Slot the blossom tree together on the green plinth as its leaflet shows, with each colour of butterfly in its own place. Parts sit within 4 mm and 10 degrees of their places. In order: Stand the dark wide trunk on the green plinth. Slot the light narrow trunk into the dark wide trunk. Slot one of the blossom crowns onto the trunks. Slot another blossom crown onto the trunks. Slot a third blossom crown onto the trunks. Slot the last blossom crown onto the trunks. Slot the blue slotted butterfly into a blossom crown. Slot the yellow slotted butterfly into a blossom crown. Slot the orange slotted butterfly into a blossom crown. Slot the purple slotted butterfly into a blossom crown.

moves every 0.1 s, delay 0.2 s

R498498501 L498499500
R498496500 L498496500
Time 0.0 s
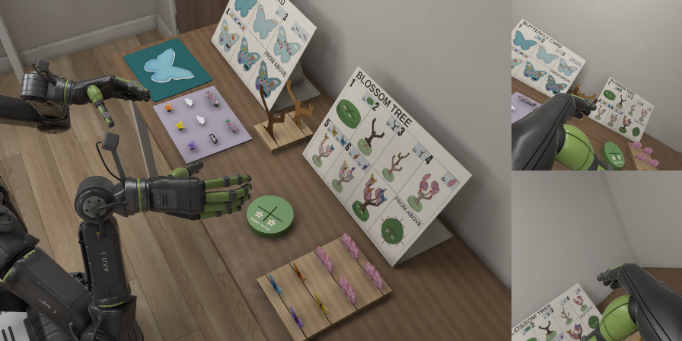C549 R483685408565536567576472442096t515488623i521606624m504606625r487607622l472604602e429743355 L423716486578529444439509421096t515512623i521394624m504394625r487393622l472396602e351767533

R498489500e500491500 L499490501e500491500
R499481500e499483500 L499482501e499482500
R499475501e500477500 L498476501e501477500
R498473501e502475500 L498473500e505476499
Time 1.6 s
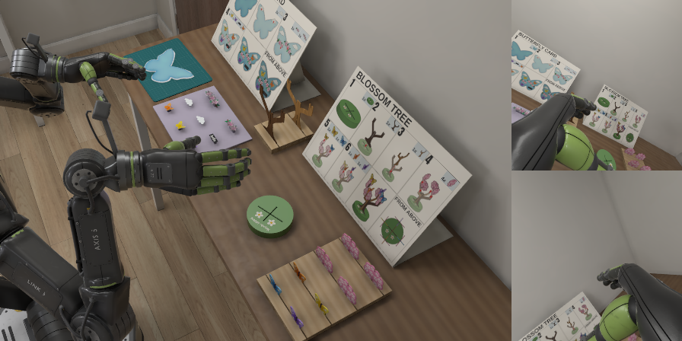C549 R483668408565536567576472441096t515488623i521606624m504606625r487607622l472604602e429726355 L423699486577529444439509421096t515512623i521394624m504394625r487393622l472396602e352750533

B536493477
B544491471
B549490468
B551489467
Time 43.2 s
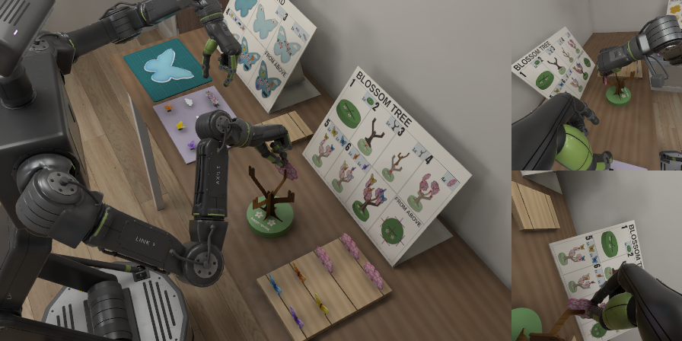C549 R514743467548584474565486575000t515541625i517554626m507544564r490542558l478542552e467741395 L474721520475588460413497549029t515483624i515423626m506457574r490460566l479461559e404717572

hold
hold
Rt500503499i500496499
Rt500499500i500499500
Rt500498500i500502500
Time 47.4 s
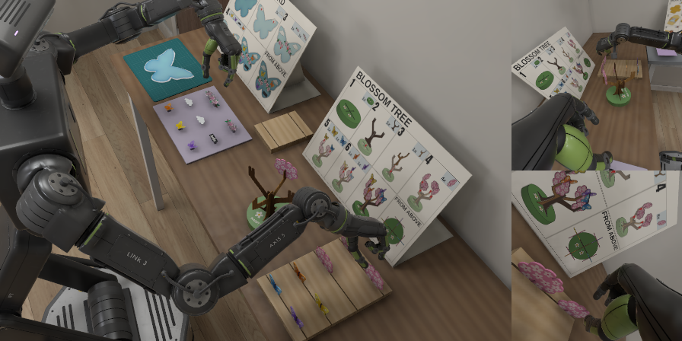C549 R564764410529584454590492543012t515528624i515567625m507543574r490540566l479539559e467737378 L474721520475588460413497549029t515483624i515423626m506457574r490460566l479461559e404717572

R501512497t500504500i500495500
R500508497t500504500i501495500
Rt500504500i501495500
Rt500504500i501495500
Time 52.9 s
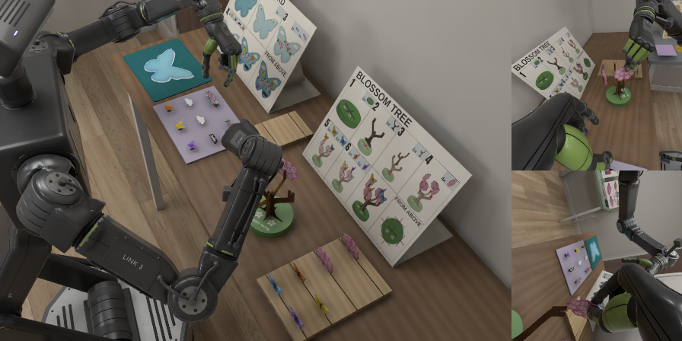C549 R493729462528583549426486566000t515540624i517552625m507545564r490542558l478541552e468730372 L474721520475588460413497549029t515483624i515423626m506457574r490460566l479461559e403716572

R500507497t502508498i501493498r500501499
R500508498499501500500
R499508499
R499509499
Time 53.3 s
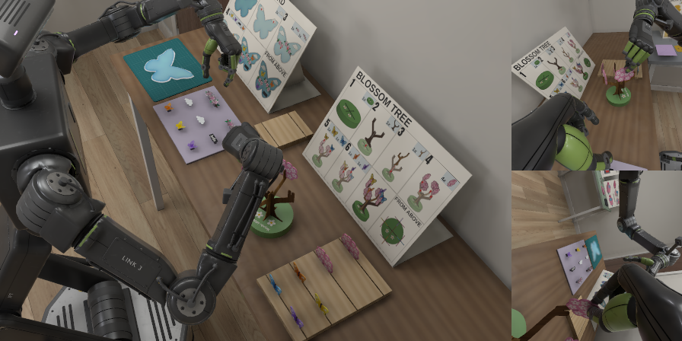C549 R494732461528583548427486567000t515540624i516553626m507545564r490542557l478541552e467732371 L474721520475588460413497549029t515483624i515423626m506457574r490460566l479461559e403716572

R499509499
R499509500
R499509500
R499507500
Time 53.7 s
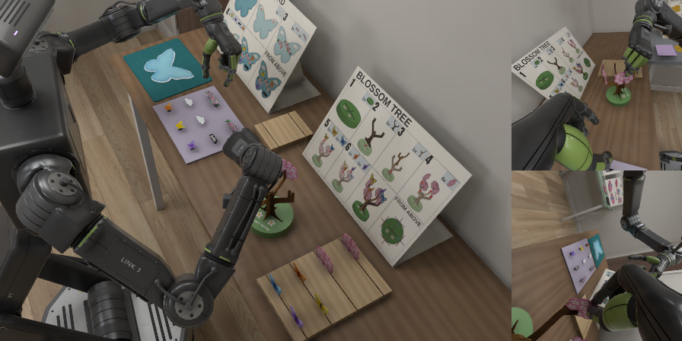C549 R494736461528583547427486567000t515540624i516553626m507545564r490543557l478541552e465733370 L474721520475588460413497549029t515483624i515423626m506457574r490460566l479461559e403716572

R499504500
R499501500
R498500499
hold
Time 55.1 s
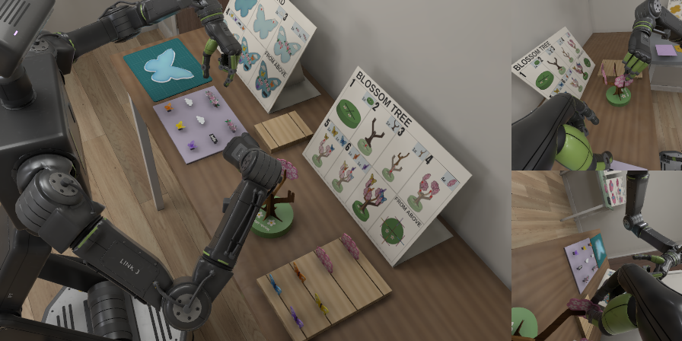C549 R494739461528584547427486567009t515529625i515564626m507543566r490542559l478541553e464735370 L474721520475588460413497549029t515483624i515423626m506457574r490460566l479461559e403716572

Rm499501506r500498504l500500502
Rm500500503
Rm500500502r500499503
R499498499m500500502l500500502
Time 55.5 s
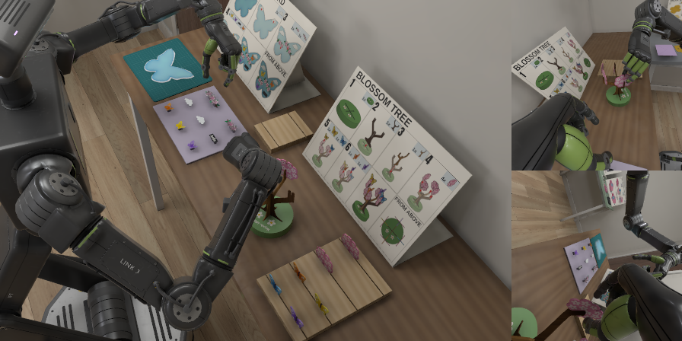C549 R494739461528583547427486567019t515523624i515571625m506543571r490541563l478540556e464735370 L474721520475588460413497549029t515483624i515423626m506457574r490460566l479461559e403716572

R497491497
R497484493501501501500r500500501
R505479488501506505500l501500501
R514478484500512510500
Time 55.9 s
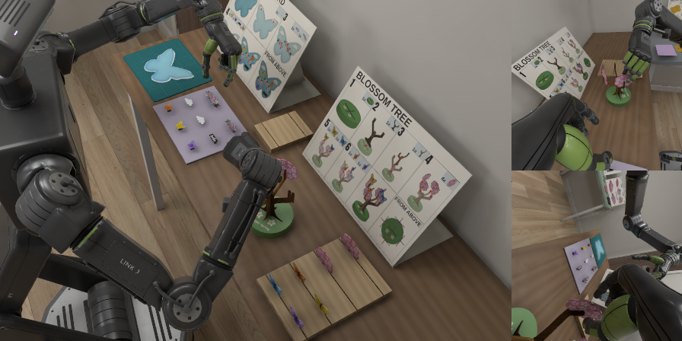C549 R493737460528583547427486567019t515523624i515571625m506543573r490541566l478540558e465733369 L474721520475588460413497549029t515483624i515423626m506457574r490460566l479461559e403716572

R522483483500517513500
R527491483501519515500l500499501
R529499482501520516500
R530504483501521516500
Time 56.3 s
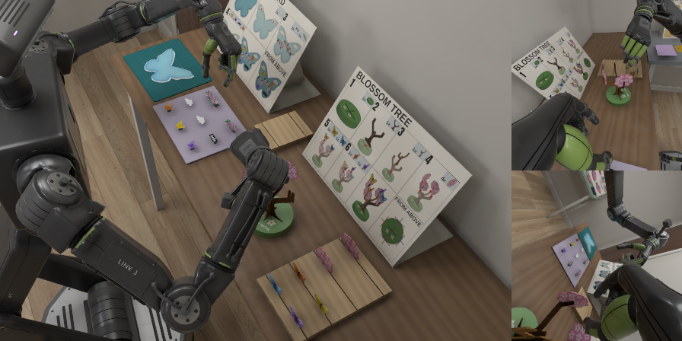C549 R501729454524587543445476580019t515523624i515571625m506543574r490541566l479540559e465730366 L474721520475588460413497549029t515483624i515423626m506457574r490460566l479461559e403716572

R530508483501521516500
R529509483501520516500
R529510483500520516500
R530510483500520516500
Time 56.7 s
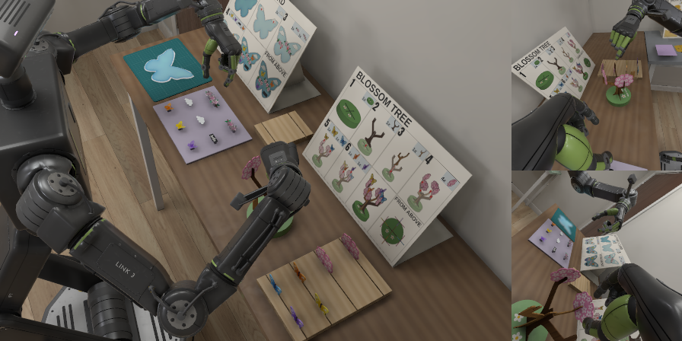C549 R515733445512592538485464592019t515523624i515571625m506543574r490540566l478539560e464729364 L474721520475588460413497549029t515483624i515423626m506457574r490460566l479461559e403716572

R529510483501520515500
R529510483501521515500
R530510482500521516500
R529510483500520516500
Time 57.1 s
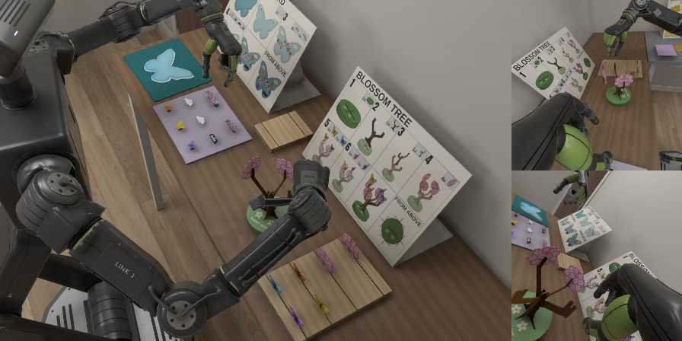C549 R527737438502593537518463591019t515523624i515571625m506543574r490540566l478539560e465728364 L474721520475588460413497549029t515483624i515423626m506457574r490460566l479461559e403716572

R529510483501520515500
R529511483501520515500
R528513483500520515500
R527515484500520516500
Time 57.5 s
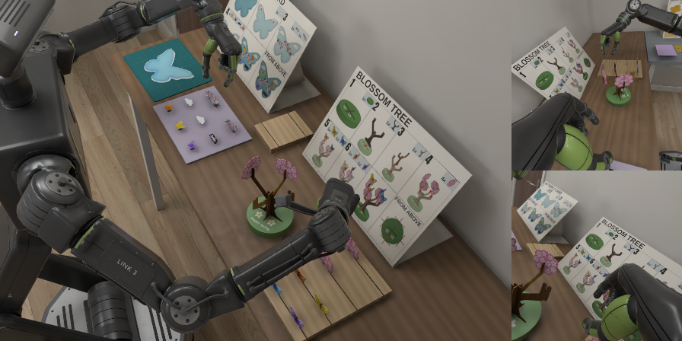C549 R540742430490591539554472580019t515523624i515571625m506543574r490540566l478539560e467726367 L474721520475588460413497549029t515483624i515423626m506457574r490460566l479461559e403716572

R524518485501520516500
R522521487501521515500
R520523488500520514500
R517524491500517513500
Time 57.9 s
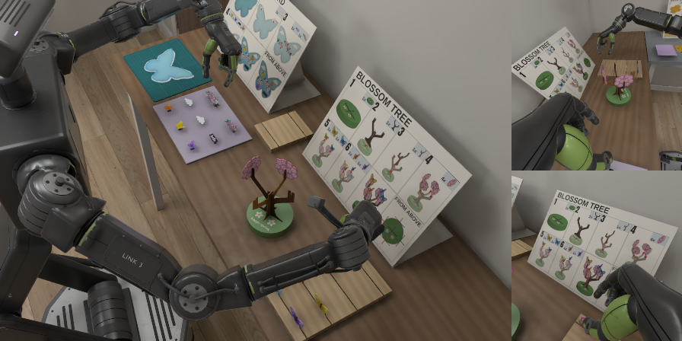C549 R552750423480587545580488559019t515523624i515571625m506543574r490540566l478539560e471723372 L474721520475588460413497549029t515483624i515423626m506457574r490460566l479461559e403716572

R509521497500511508500
R501517503499505503500
R498509503
R498502502500500500500
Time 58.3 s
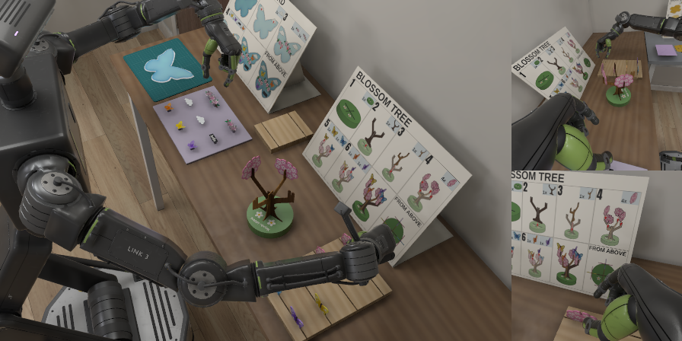C549 R558760421476583550592502540019t515523624i515571625m506543574r490540566l478539560e473723377 L474721520475588460413497549029t515483624i515423626m506457574r490460566l479461559e403716572

hold
hold
R498503501t500505500i500495500
R497507503
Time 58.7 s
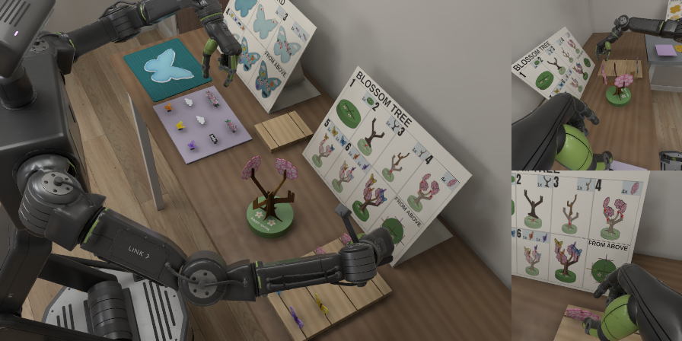C549 R558762421476583550592503540019t515523624i515571625m506543574r490540566l478539560e473724377 L474721520475588460413497549029t515483624i515423626m506457574r490460566l479461559e403716572

R495511505t500505500i500495500
R495513506499501500500t500505500i500495500
R496512505t500504500i500495500
R496509504500500500500t500504500i500495500
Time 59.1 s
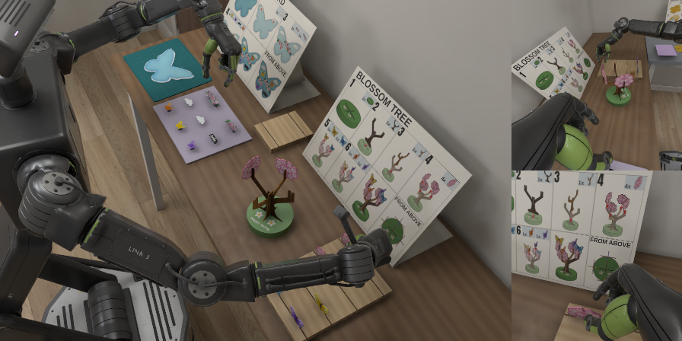C549 R557766423476583550592503540011t515528624i515566625m506543574r490540566l478539560e472726377 L474721520475588460413497549029t515483624i515423626m506457574r490460566l479461559e403716572

R497504503t500504500i501495500
R498501501t500504500i501495500
Rt500505500i501495500
Rt500505500i500495500
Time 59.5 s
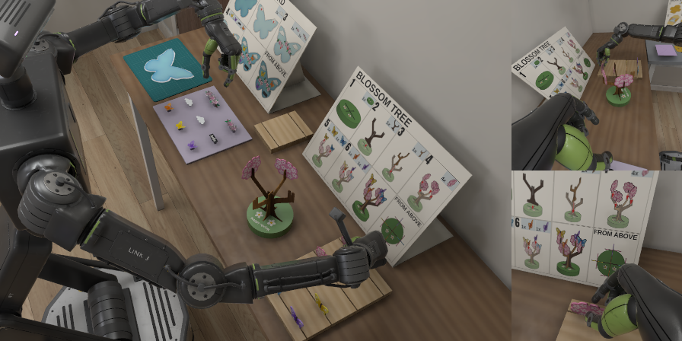C549 R556770424476584549592503539003t515533624i516560626m506543574r490540566l478539560e471728378 L474721520475588460413497549029t515483624i515423626m506457574r490460566l479461559e403716572

Rt500505500i500495500
Rt500505500i501494500
Rt500505500
Rt500504498i501495498r500500499l501500499
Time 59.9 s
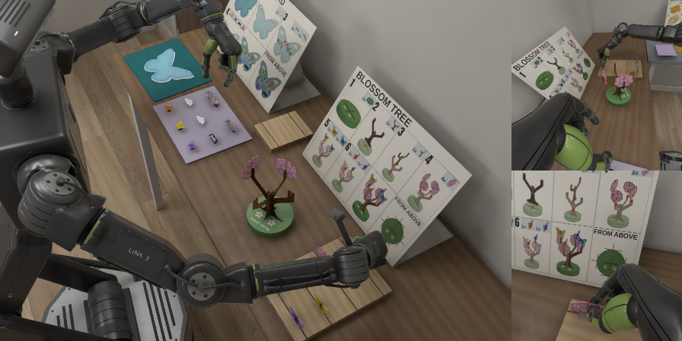C549 R556770424476584550592503539000t515539625i516554626m506543574r490540566l478539560e471728378 L474721520475588460413497549029t515483624i515423626m506457574r490460566l479461559e403716572

Rt500507497i501492497m500500497r500500497l501500497
R499498500
R499493500t501509497i501492497m500500497r500500497l501500497
R498487501m500500497r500500497l501501497
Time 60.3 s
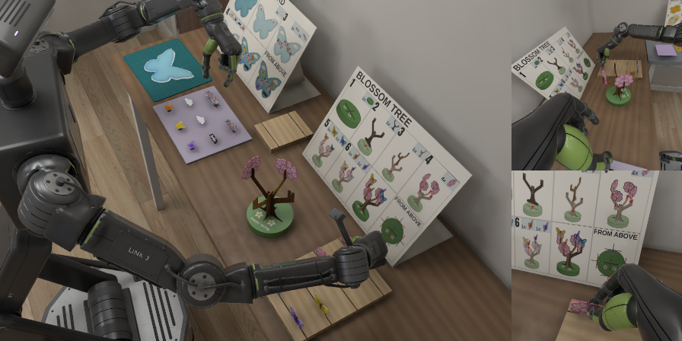C549 R556770424476584550592503539000t515540624i517553626m506543572r490540564l479539558e471728378 L474721520475588460413497549029t515483624i515423626m506457574r490460566l479461559e403716572

R498484500m500500497e502493496
R498485500t501508498i501492498m500500497r500500497l500500498e502492496
R498491499m500500497r500500497l500501498
R498496500
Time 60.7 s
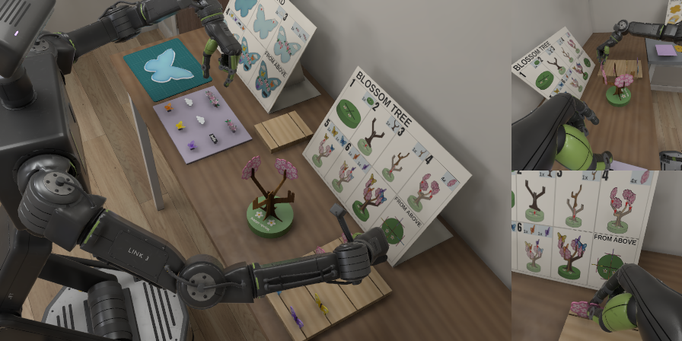C549 R556765424476584549592503539000t515540624i516553625m506543568r490540561l479540555e472726376 L474721520475588460413497549029t515483624i515423626m506457574r490460566l479461559e403716572

hold
Rm500501498r500501499l500501499
R498497501
R497490501
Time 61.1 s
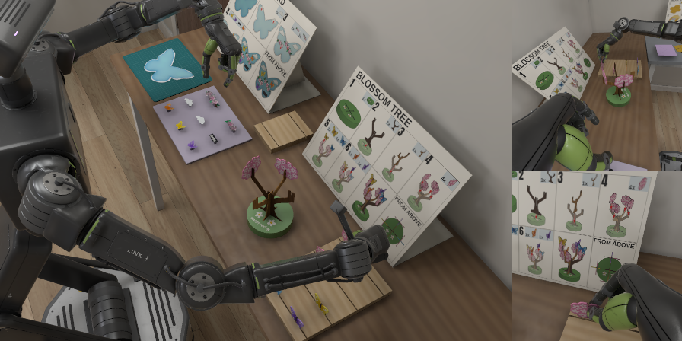C549 R556764424476584550592503539000t515539625i516552626m506543566r490540559l479541553e472725376 L474721520475588460413497549029t515483624i515423626m506457574r490460566l479461559e403716572

R495481501500499500500r499501499
R488468503500497500500
R480458506500495499500
R473455508501494499500
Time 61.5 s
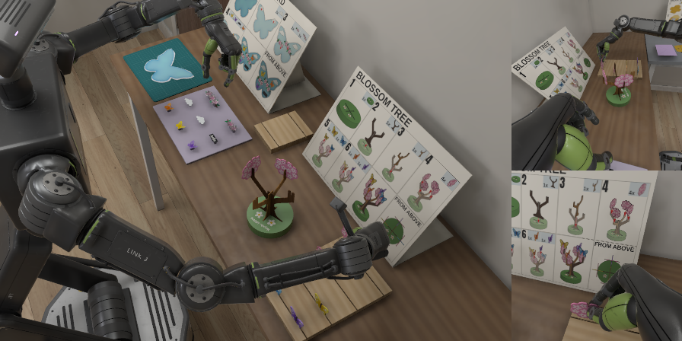C549 R555759425476584549592503540000t515539625i516552626m506544564r490542558l479541552e471724373 L474721520475588460413497549029t515483624i515423626m506457574r490460566l479461559e403716572

R467457510501493500500
R462461512501493500500
R458465513501493500500
R455467513501493500500
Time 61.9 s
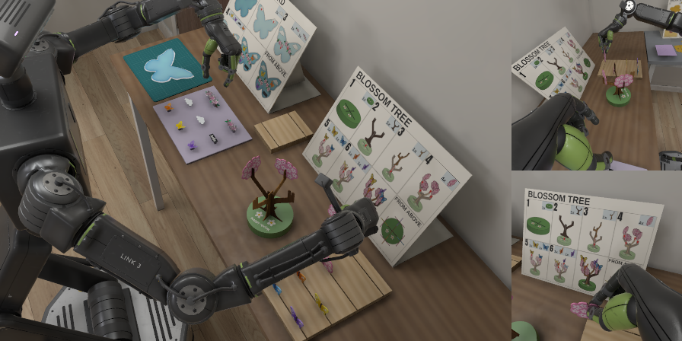C549 R543740429472584548588502548000t515539625i517552626m506544564r490542558l478541552e468722364 L474721520475588460413497549029t515483624i515423626m506457574r490460566l479461559e403716572

R455468514501493500500e494492486
R455469514500493501500
R455472514501493501500
R453486515501492500500
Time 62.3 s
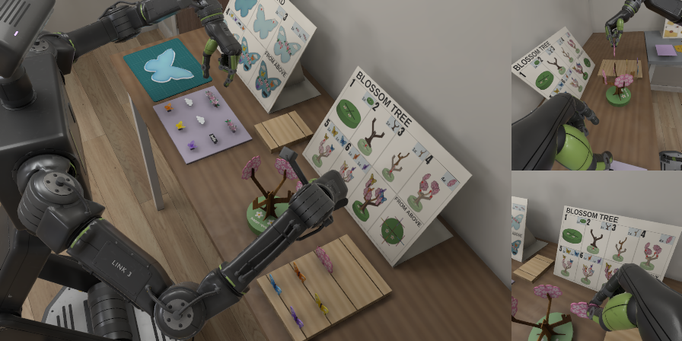C549 R524726434468583545582501557000t515539625i517552626m506544564r490542558l478541552e464719357 L474721520475588460413497549029t515483624i515423626m506457574r490460566l479461559e403716572

R454502514501492500500
R463520511501493500500
R475531508501494500500
R486528504
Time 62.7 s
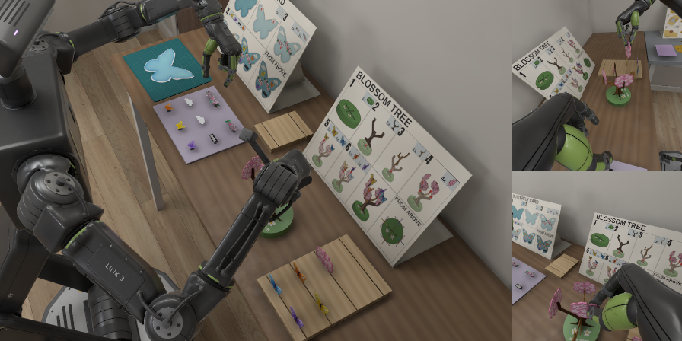C549 R504723440464583542576500565000t515539625i517552626m506544564r490542558l478541552e460721352 L474721520475588460413497549029t515483624i515423626m506457574r490460566l479461559e403716572

R495519501t502509497i501493498
R498509500500499500500
hold
hold
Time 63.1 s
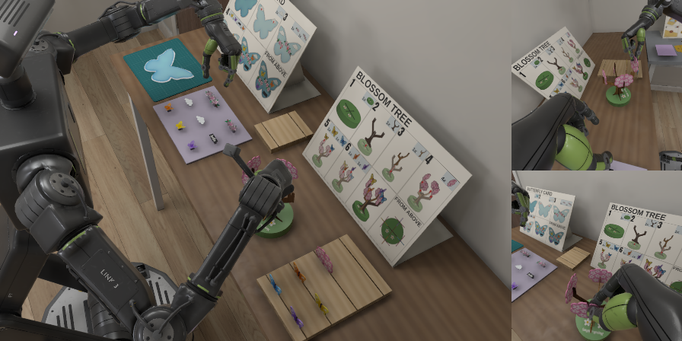C549 R499734442462583541573499568000t515540625i516552626m506544564r490542558l478541552e456724350 L474721520475588460413497549029t515483624i515423626m506457574r490460566l479461559e403716572

R500501498
R502505496501500501500
R501507497
R500508498
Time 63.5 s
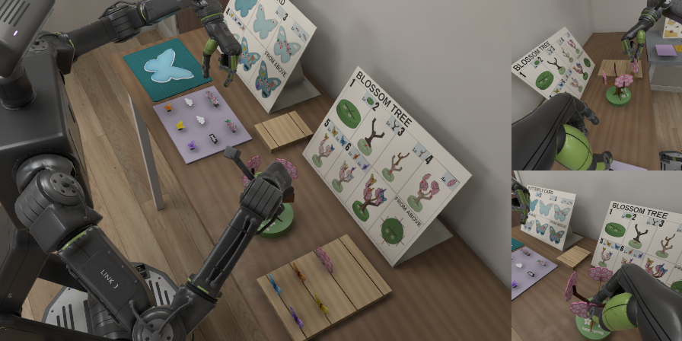C549 R499735441462583541573499569000t515540625i516552626m506544564r490542558l478541552e456725350 L474721520475588460413497549029t515483624i515423626m506457574r490460566l479461559e403716572

R499509499
R499509500
R498508501
R498508500
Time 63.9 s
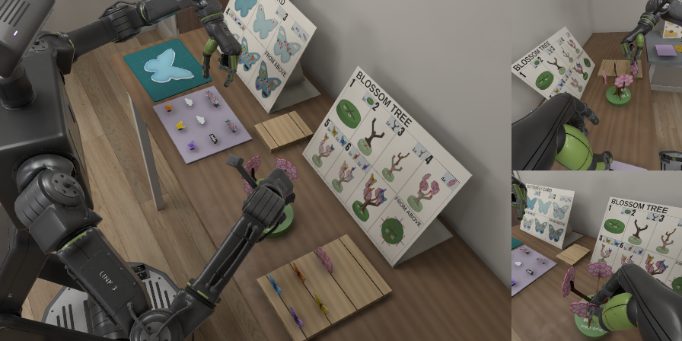C549 R500739440461582542573500569000t515540625i516552626m506544564r490542558l478541552e455726349 L474721520475588460413497549029t515483624i515423626m506457574r490460566l479461559e403716572

R499507500
R499504500
R499502500
hold
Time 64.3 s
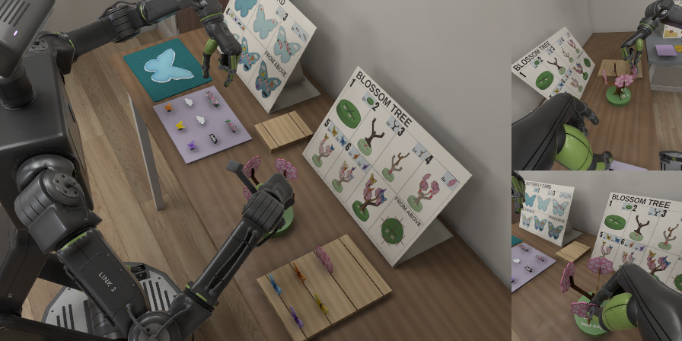C549 R500742441461582542573500569000t515540625i516552626m506544564r490542558l478541552e454727349 L474721520475588460413497549029t515483624i515423626m506457574r490460566l479461559e403716572

hold
hold
hold
Rt501505499i500497499
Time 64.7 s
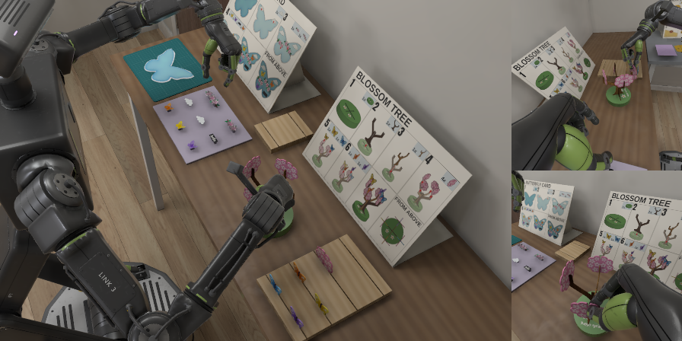C549 R500743440461582542573500569000t515540625i516552626m506544564r490542558l478541552e454727349 L474721520475588460413497549029t515483624i515423626m506457574r490460566l479461559e403716572

Rt500499500i500501500
Rt500498500i500502500
Rt500496499i499505500
Rt500491499i498513500m500500502r500500502l500500502
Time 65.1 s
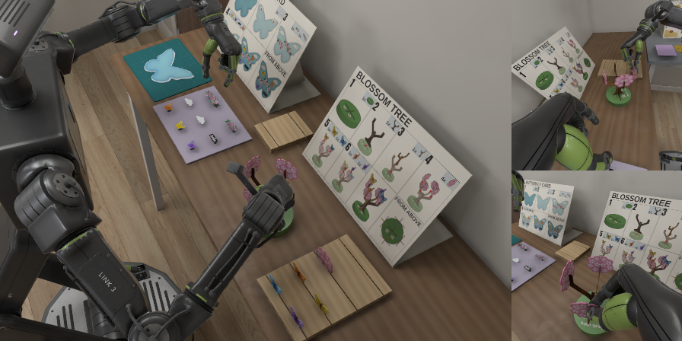C549 R500743441461582542573500569000t515537625i517551626m506544564r490542558l478541552e454727349 L474721520475588460413497549029t515483624i515423626m506457574r490460566l479461559e403716572

Rt500482499i498520498m500499505r501498503l500499502
Rt500487500i499519499m500499507r500499506l501497503
Rt500494500i500510500m500498504r500499505l501498503
Ri500502501m500499503r500500504
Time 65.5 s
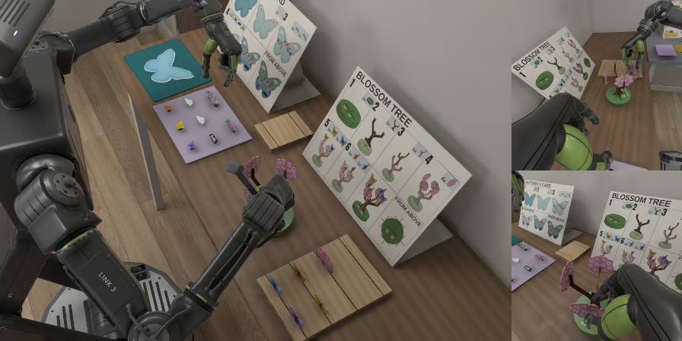C549 R500743441461582542573500569018t515523624i515568625m506543569r490540561l478540554e454727349 L474721520475588460413497549029t515483624i515423626m506457574r490460566l479461559e403716572

Rm500500502l500500502
Rt500501500r500500502l500500502
Rm500501502
R500494499l500500502
R503486496
R511484489500502500500
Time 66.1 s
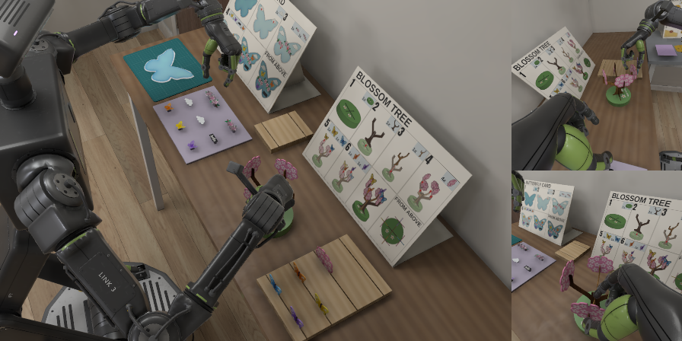C549 R500743440461582542573500569019t515523624i515571626m506543573r490540566l479539558e454727349 L474721520475588460413497549029t515483624i515423626m506457574r490460566l479461559e403716572

R523488480501504501500m500500501
R533497474501507502500
R538509472502509503500
R538517471502509503500
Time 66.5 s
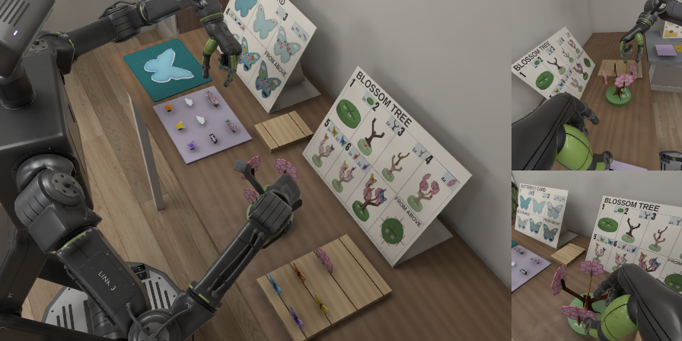C549 R510738433462581545577500564019t515523624i515571626m506543574r490540566l478539559e455725349 L474721520475588460413497549029t515483624i515423626m506457574r490460566l479461559e403716572

R538521471501510503500
R538521472501510503500
R537521473501510502500
R536523474501510502500
